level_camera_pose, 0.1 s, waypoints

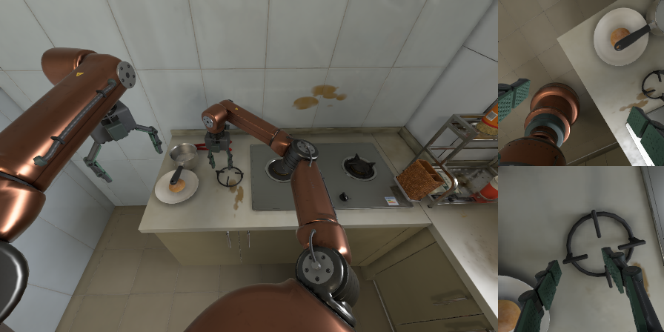R -131 699 632, 0 100 -1, 99 0 -11, 66. L -328 428 387, 0 100 0, 69 0 72, 138. Camera 780, 0 75 67, 100 0 0
R467675408500600499599500489066 L418607347500600500569500572138

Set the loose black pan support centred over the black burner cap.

R464675408500600500599500489066
